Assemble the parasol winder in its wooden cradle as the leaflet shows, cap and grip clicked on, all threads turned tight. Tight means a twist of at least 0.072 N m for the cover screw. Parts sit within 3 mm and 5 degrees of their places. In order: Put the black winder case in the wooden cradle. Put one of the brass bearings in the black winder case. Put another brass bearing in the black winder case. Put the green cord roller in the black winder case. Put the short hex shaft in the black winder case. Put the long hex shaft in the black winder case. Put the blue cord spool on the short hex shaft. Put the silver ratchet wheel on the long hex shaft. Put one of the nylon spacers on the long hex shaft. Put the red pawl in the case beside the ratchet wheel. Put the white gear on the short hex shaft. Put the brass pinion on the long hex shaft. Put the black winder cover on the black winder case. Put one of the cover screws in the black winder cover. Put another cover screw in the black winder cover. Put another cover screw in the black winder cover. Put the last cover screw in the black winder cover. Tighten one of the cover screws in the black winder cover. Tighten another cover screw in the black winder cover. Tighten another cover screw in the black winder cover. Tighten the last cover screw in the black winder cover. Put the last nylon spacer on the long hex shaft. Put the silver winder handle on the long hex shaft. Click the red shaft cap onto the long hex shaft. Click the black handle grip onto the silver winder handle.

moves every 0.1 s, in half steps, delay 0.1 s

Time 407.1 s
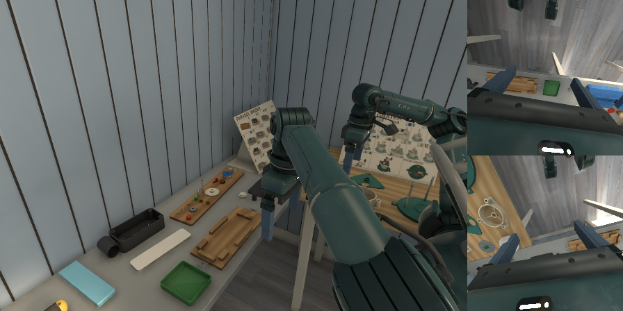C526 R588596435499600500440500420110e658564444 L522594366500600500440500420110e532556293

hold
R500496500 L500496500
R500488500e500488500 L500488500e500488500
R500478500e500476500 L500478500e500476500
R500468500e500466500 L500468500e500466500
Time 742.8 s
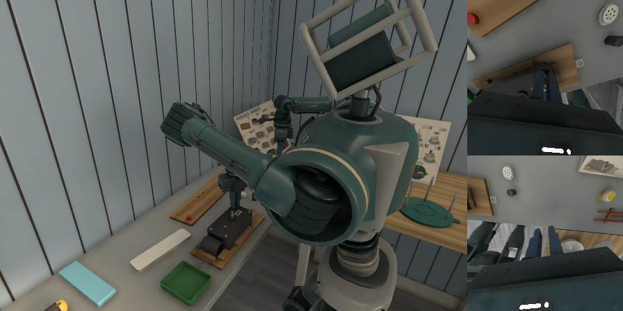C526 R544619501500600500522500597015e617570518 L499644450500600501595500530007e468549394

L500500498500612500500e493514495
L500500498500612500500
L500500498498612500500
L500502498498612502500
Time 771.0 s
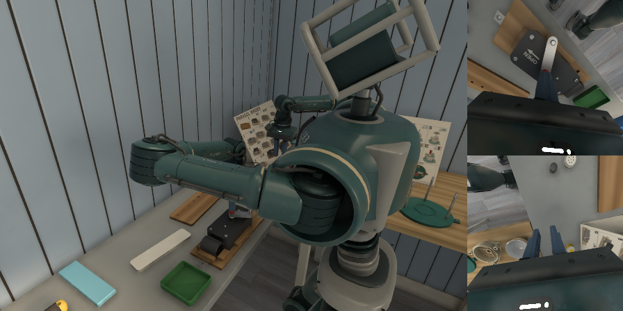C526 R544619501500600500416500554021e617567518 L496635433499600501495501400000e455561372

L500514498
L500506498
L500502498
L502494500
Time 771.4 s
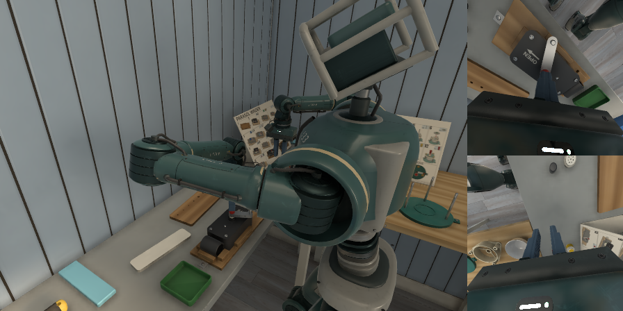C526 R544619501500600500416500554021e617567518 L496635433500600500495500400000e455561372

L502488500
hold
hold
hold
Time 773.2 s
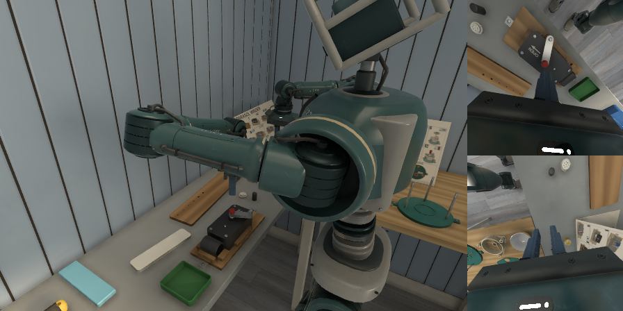C526 R544605501500600500416500554021e617554518 L496620432500600500495500400000e455546372

Le493560491
Le496574489
Le500578490
L502502500e505574495
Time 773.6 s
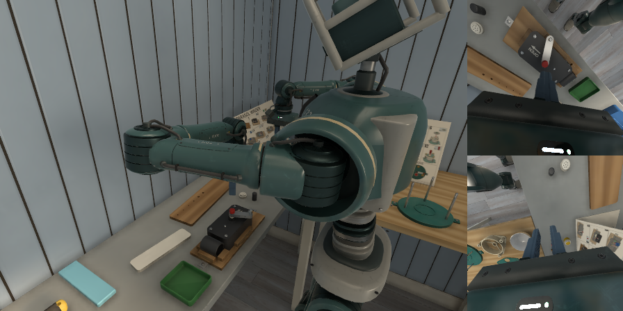C526 R544605501500600500416500554021e617554518 L496620433500600500495500400000e454556370

Le509572495
Le514574498
Le518574499
R495506495500506500512 L502504490e514556490
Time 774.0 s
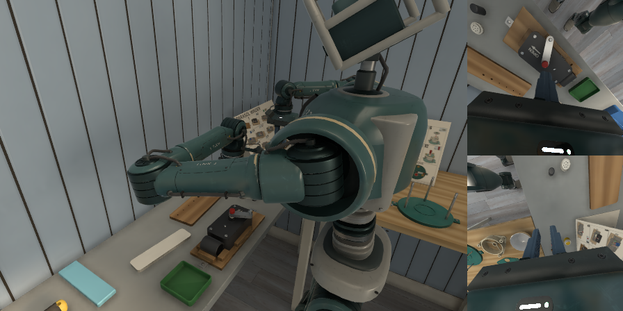C526 R544605501500600500416500554021e617554518 L496620433500600501495501400000e456572369

R480520485502520498500 L506512473506496501500e503530470
R466538470502538498500 L511520455512492500500
R450554458500556500500 L513526441516492501500
R439566450500568500500 L519532442522492500500
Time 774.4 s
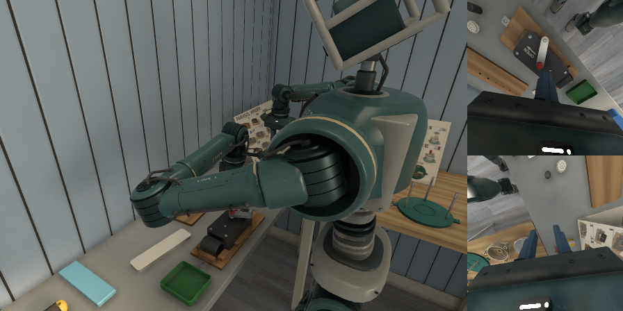C526 R540610498501600501425500566033e611555520 L498622427500600505498505400000e457580362

R438570447500570500500 L525540459538492500500
R443572454500564500500 L528546478553494500500
R459574465500546502500 L531544497562498502500e545554372
R477564478500528502500 L529534507558500503500
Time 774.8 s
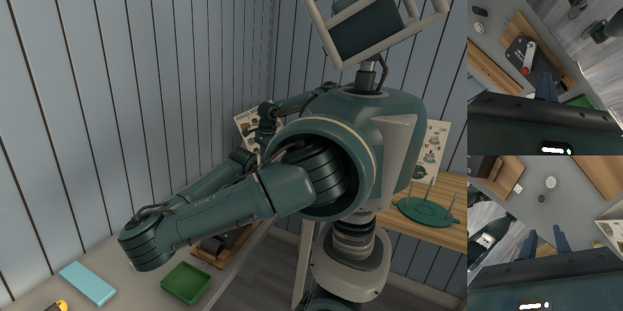C526 R527624488501600500464500593033e592561523 L502630418499595532504532405000e459588340

R491540491500514500500 L519520505536502502500
R496518499 L507510505518500501500
R498510502 L501506504510500502500
R500510500500500502500 L504506503508500501500e515512482
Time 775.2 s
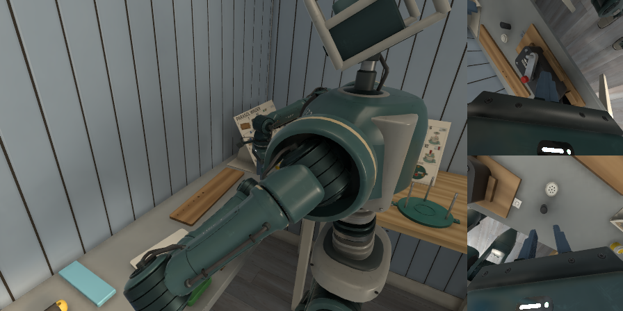C526 R524634485501600500477500597033e587565522 L507635419498582558503558419000e467594324

R500508500 L506504503508500499500e526522478
R500508500 L506504503510500500500e533528473
R500510500 L504506501508500501500e537530472
R500510498 L513500510510504500500e559550473
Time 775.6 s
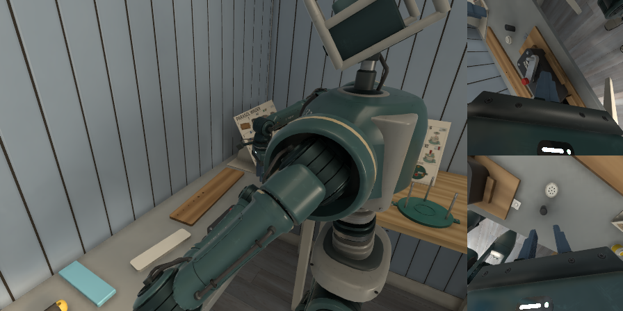C526 R524636485500600500477500597033e587566522 L508636420498578563503563423000e472598320

R500510500500502500500 L519494519514506500500e594574471
R500510500 L512498512512502500500e625580465
R500510500 L495510491506496501500e643564456
R500510500 L492516485504496501500e619538463
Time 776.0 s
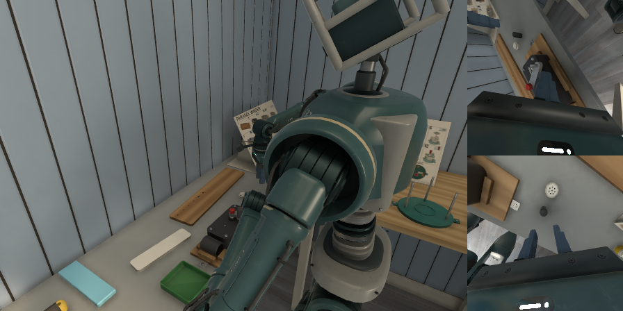C526 R524638485500600500478500598033e587567522 L510636423500572569502569428000e490612313

R498510500 L497514491506498501500e581518475
R498510500 L502508500508498501500e555508485
R500510500 L506508503512498502500e555504483
R500518498 L512524504526500502500e577492464
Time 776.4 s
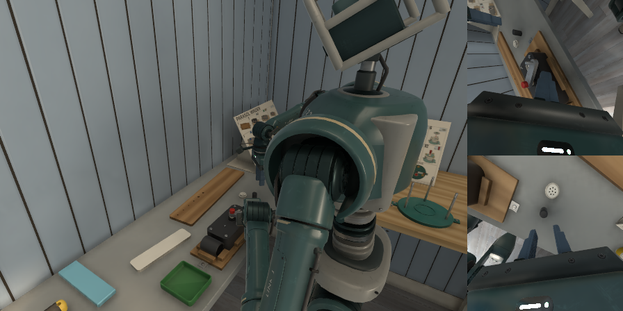C526 R523640485500600500478500598033e586568522 L509639420498569572503572431000e510617307

R500526498 L519538507542500501500e581480452
R500520500 L517538505542500501500e557478461
L510528502530500503500
L504514501516500503500
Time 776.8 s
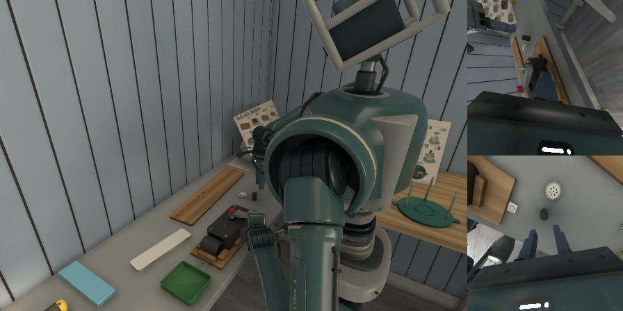C526 R523644485500600500478500598033e586570521 L512645422497549587502587451000e524614299

hold
L502500500
hold
hold
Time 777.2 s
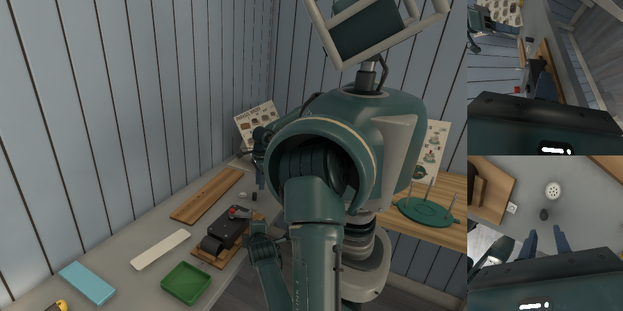C526 R523645485500600500478500598033e586570521 L513647422497543590501590457000e524613298

hold
R484514497500510500500
R468530495500516500500
R472540496500514500500
R486542500
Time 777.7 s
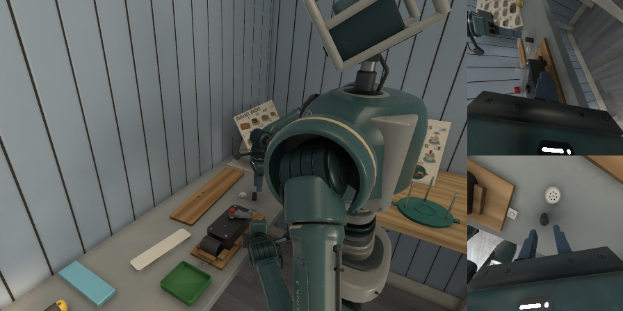C526 R520648484500600500484500599033e582572520 L513647422497543590501590457000e524613298

R496540499500502500500 L500500500
R498534500
R498520500
hold
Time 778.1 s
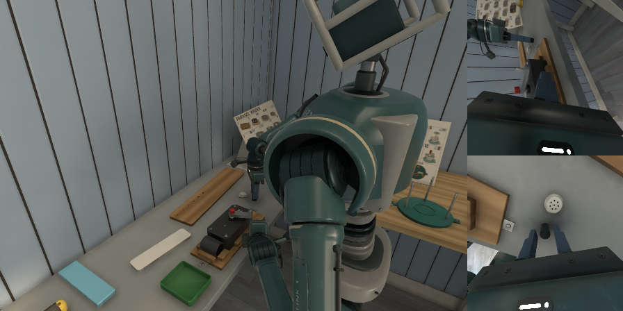C526 R518656484500600500487500599033e579576519 L513647422497543590501590457000e524613298

R502500500
R502500500500500500467
hold
hold
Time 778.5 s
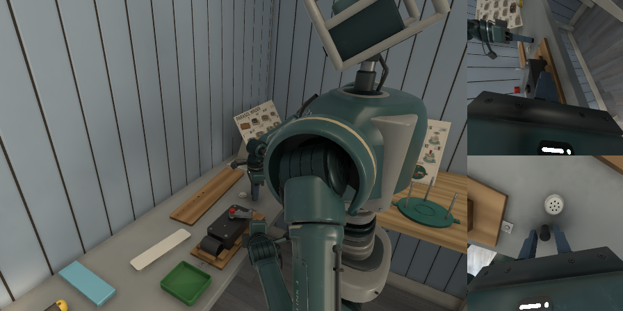C526 R518657484500600500487500599031e579576519 L513647422497543590501590457000e524613298

hold
hold
hold
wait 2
R500474500e499482504
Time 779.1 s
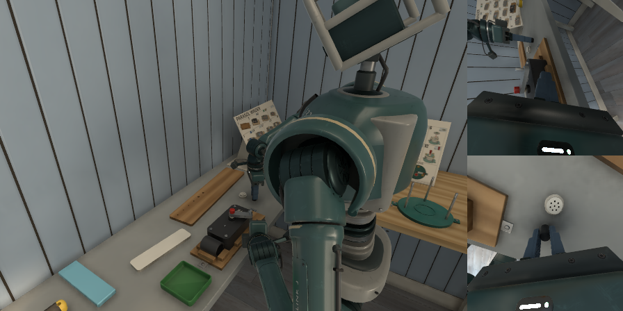C526 R518657484500600500487500599019e579576519 L513647422497543590501590457000e524613298

R498446500
R498416498
R498400489500502500500
R494394473500504500500
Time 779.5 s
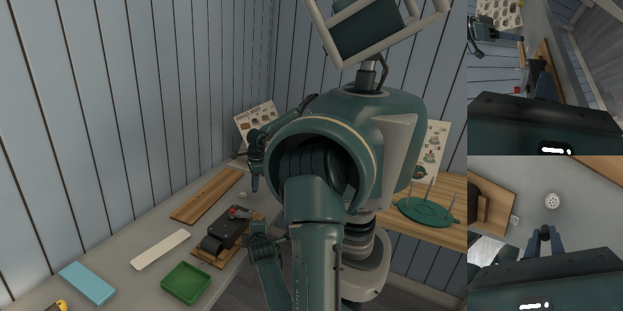C526 R518643484500600500487500599019e580571520 L513647422497543590501590457000e524613298

R492404450500504498500
R488424425500506498500
R485448406500508500500e424486484
R485472394500510500500
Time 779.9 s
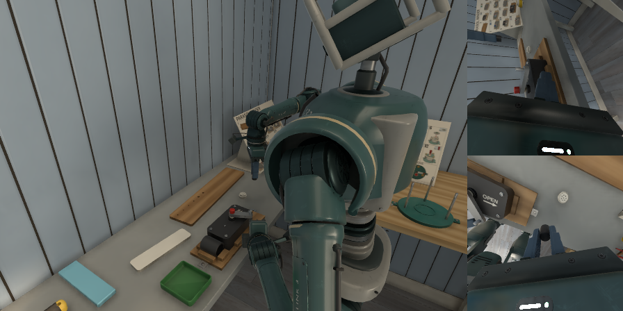C526 R516625471500600500492500600019e575565520 L513647422497543590501590457000e524613298

R484488388498512500500
R484496386498512500500
R484500388500510500500
R486508400500510500500
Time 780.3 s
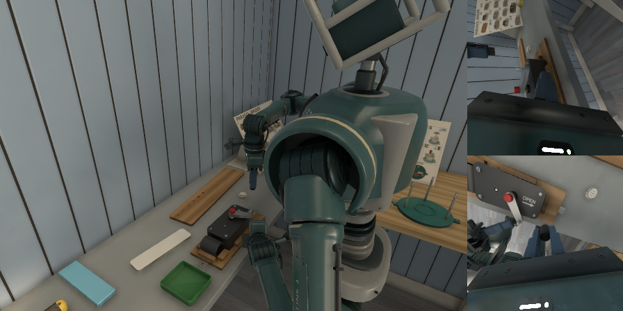C526 R512622447500600500500500600019e554566513 L513647422497543590501590457000e524613298

R487516417498508500500
R492524452498506500500
R497528479
R501520494
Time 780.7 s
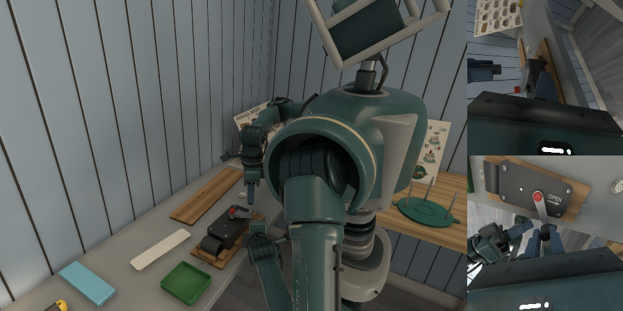C526 R510626433501600500505500600019e540571502 L513647422497543590501590457000e524613298

hold
R500500500
hold
L500500502
L500498514e514514514
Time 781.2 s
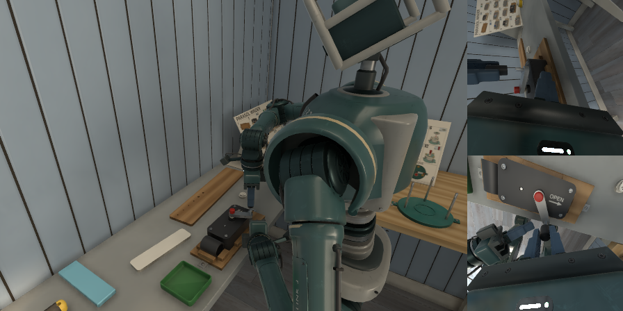C526 R510628432501600500505500600019e540572501 L513647422497543590501590457000e524613298

L499498528e526526528
Re498492500 L499498534e529528535
L499496530e527524533
L500496524e524518526
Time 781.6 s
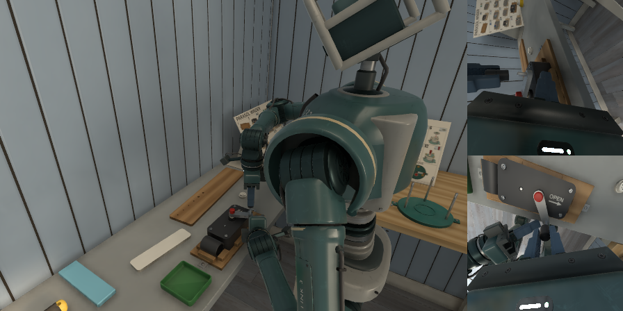C526 R510628432501600500505500600019e540572501 L512647427497543590501590457000e528617303

L499498518e519514521
L498494510e516508513
L499490504e515504506
L502488500
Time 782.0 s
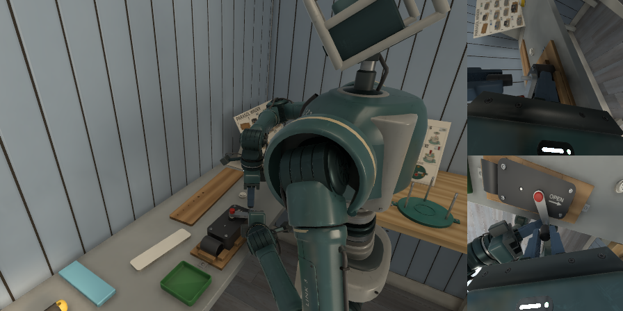C526 R510628432501600500505500600019e540571501 L512645431497543590501590457000e533620308

L500490500
L500490500
L500492500
hold
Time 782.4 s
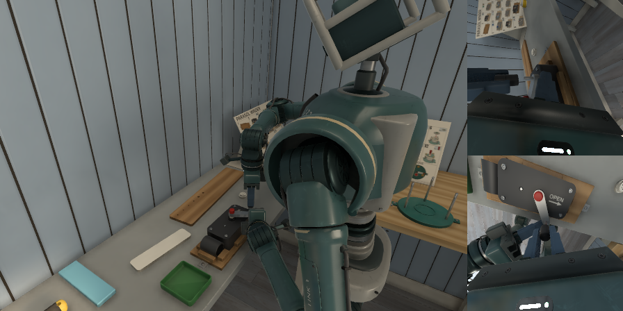C526 R510628432501600500505500600019e540571501 L512643431497543590501590457000e534620308

hold
hold
R500502502
R497504504
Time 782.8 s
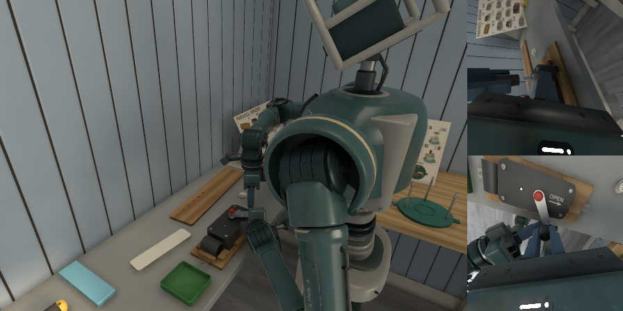C526 R510628432501600500505500600019e540571501 L512643431497543590501590457000e534620308

R499512504
R500520502
R500520500
R500514500
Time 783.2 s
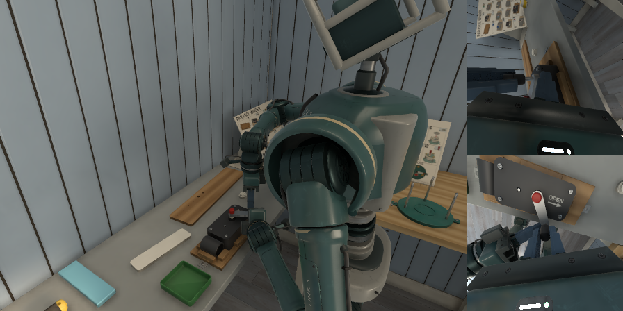C526 R510631433501600500505500600019e540573501 L512643431497543590501590457000e534620308

R500508500
hold
hold
hold
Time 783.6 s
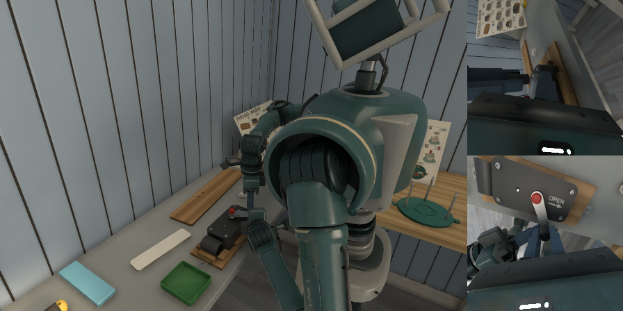C526 R510632433501600500505500600019e540574501 L512643431497543590501590457000e534620308

R500504500
R500510500
R500512500
R500510500
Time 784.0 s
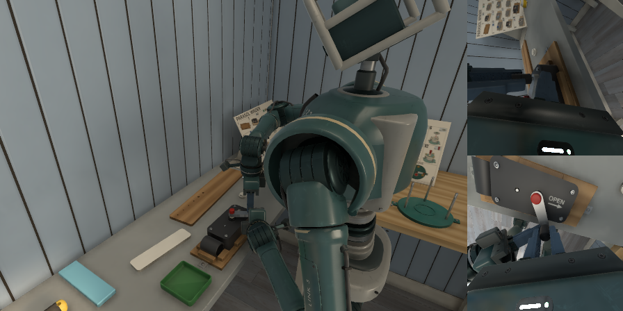C526 R510634433501600500505500600019e541574501 L512643431497543590501590457000e534620308

R500508500
R500508500
hold
hold
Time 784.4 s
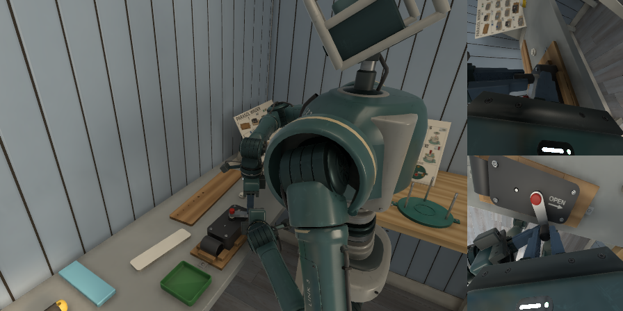C526 R510635433501600500505500600019e541575501 L512644430497544590501590456000e534620308

hold
R500504500500500500510
hold
hold
hold
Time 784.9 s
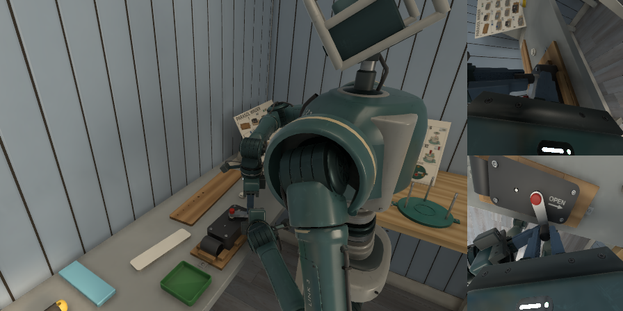C526 R510635433501600500505500600019e541575501 L512644430497544590501590456000e534620309

hold
L500496500502500500500
hold
hold
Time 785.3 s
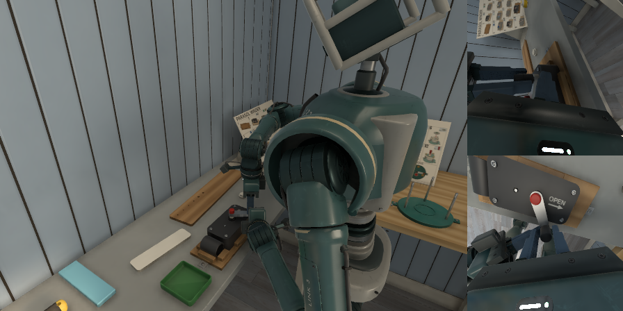C526 R510635433501600500505500600029e541575501 L512643431497543590501590457000e534620309

R500496500
R500482500
R500468500
R498468500
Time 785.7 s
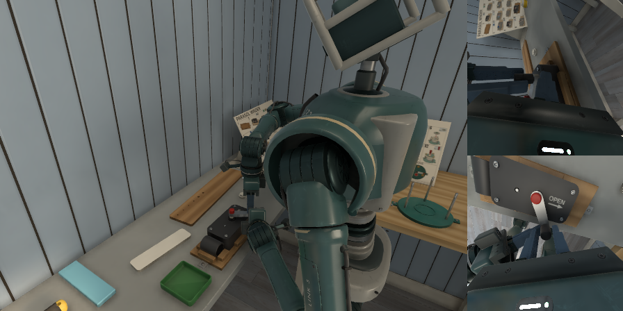C526 R510633433501600500505500600029e541575501 L512643431497543590501590457000e534620308

R498474502
R500486500
hold
hold
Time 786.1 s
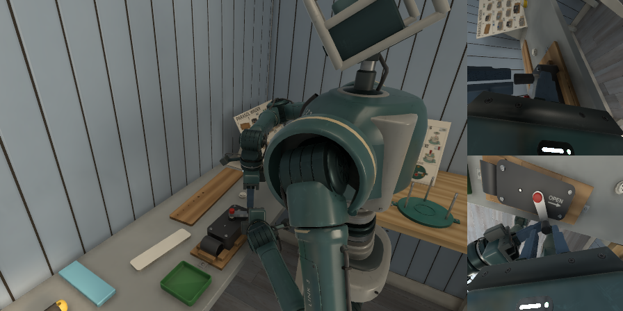C526 R510628433501600500505500600029e540572501 L512643430497543590501590457000e534620308

R500500500500500500471
hold
hold
hold
hold
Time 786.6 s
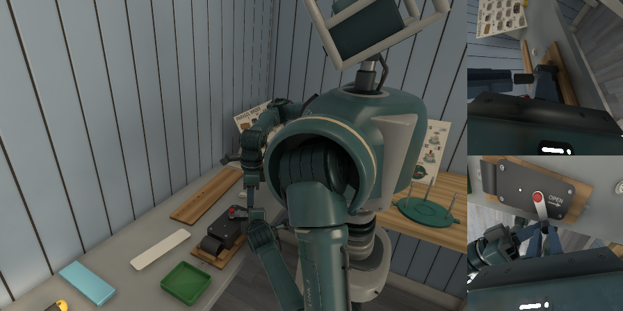C526 R510628433501600500505500600010e540572501 L512643430497543590501590457000e534620308

hold
hold
R500506500
R500512500
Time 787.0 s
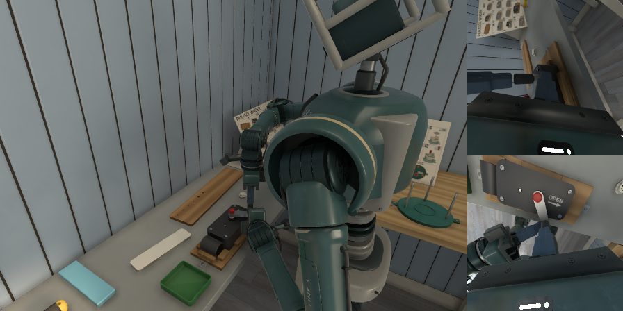C526 R510628433501600500505500600000e540572501 L512643430497543590501590457000e534620308

R500510500
hold
hold
R500512500 L500492500
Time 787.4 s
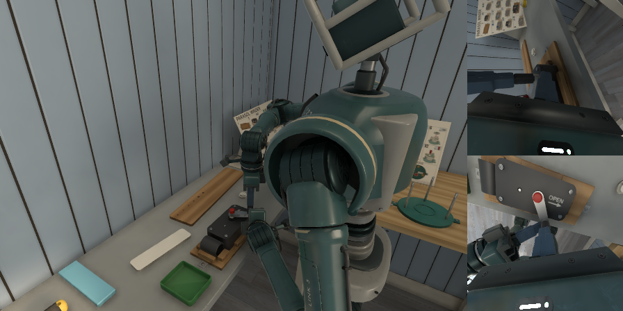C526 R510630433501600500505500600000e540572501 L512643430497544590501590457000e534620308

R500518500 L500488500
R500522502 L500484502
R500526502 L500480502
R500528502 L501476504
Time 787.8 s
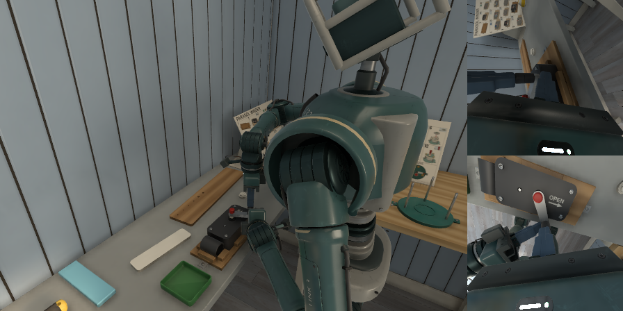C526 R510630433500600499504501600000e540573501 L512644430497545589502589455000e534620309

R498530502 L501474504
hold
hold
hold
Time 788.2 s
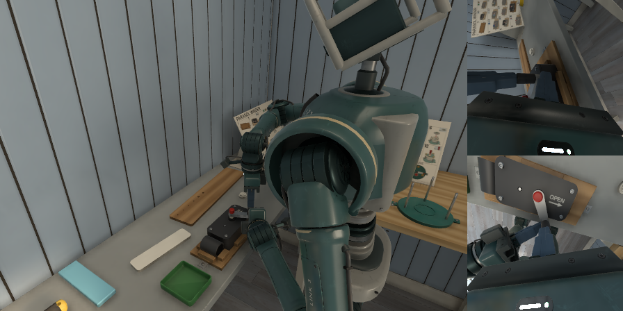C526 R510631432500600499504501600000e540573501 L512644430497546589502589454000e535621309

R497518504 L499482504
R497510504 L499488504
R498504502 L500494502
R498498502 L500500502
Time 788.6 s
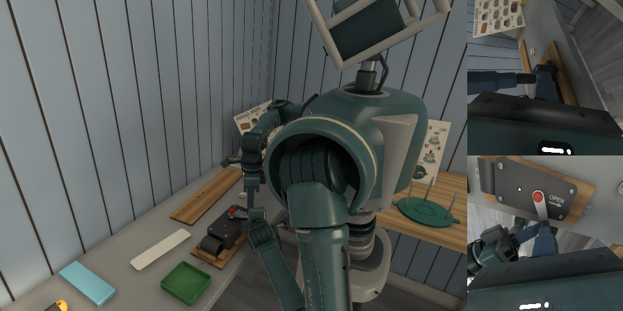C526 R510630433500600499504501600000e540573501 L512643430497545589502589455000e535621309

R500492500 L500512500
R500488500 L499524494
R500490500 L500524478e503486478
L502512462e512476465
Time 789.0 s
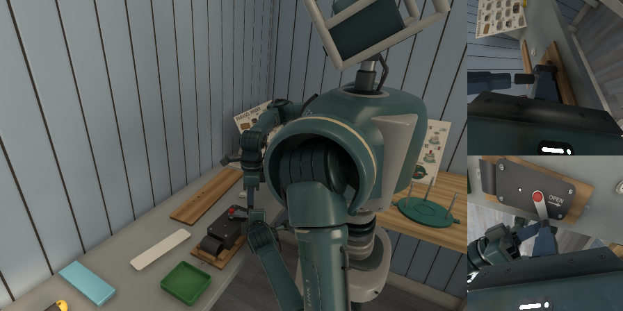C526 R510629433501600500505500600000e540572501 L512645430497543590501590457000e533620308

R500498500 L503506458e506474462
L501504466
L501502482
hold
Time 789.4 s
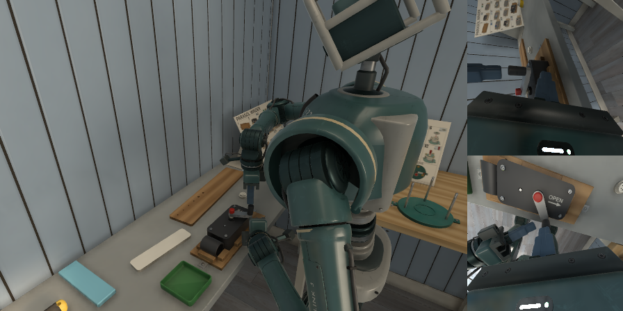C526 R510628433501600500505500600000e540572501 L513647423497543590501590457000e534615301

hold
L483494477500500500540
R500496500 L468486450
R500476500 L455478430
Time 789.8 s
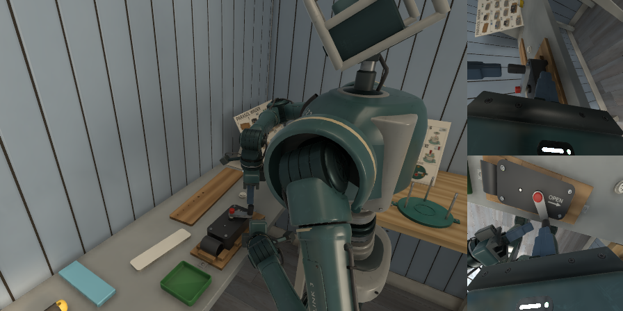C526 R510628433500600500505500600000e540572501 L511646420497543590501590457001e532613298

R502452502 L452476423
R508432513 L461480439
R517424531500500500540 L472486459500498500500
R535442558500500500540 L485492481
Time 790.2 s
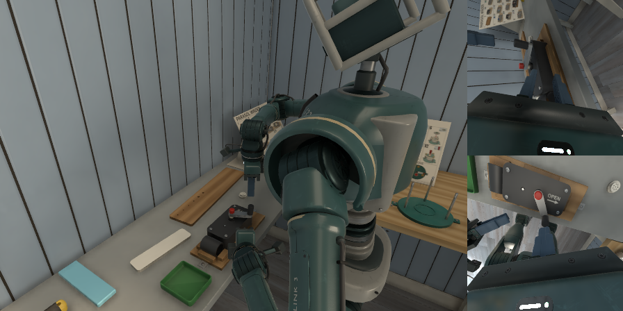C526 R510619434500600500505500600000e540567503 L502642406497543590501590457037e517597285

R550466579500500500540
R550482579500500500540 L500500500500500500500
R544486568500500498540
R531490549502500498534
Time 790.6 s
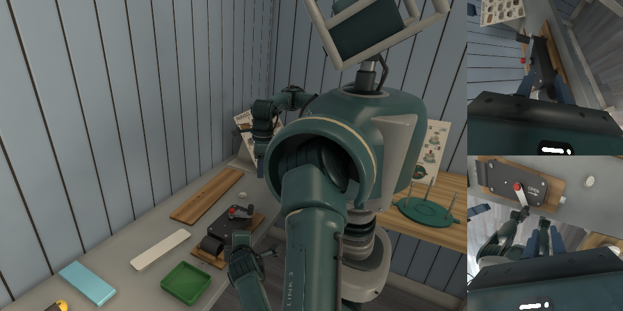C526 R520610448500600499505501600026e556562514 L500640403496543590501590457040e514593283

R521494532
R510498516
R503500505
Re502494502
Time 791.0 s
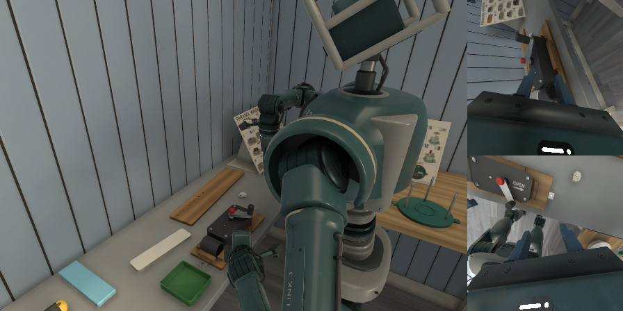C526 R525608456500600500505500600060e565561518 L500640403497543590501590457040e514593283

R500500500
hold
hold
hold
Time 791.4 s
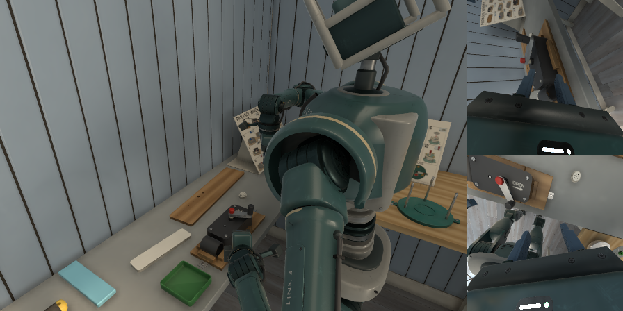C526 R525608456500600500505500600060e565560518 L500641403496543590501590457040e514592283

hold
hold
hold
hold
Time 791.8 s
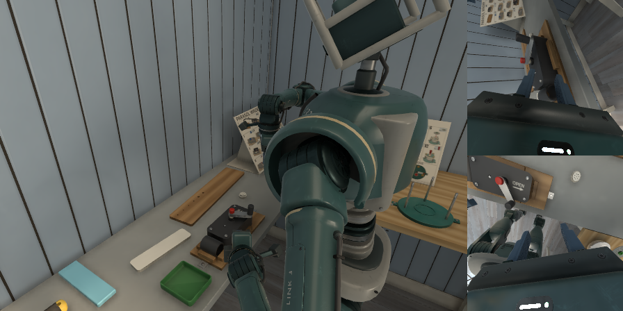C526 R525608456500600500505500600060e565560518 L500640403496543590501590457040e514592283

hold
hold
hold
hold
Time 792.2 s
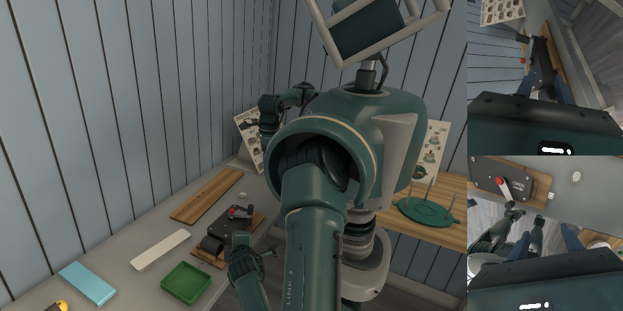C526 R525608456500600500505500600060e565560518 L500640403497543590501590457040e514592283

done
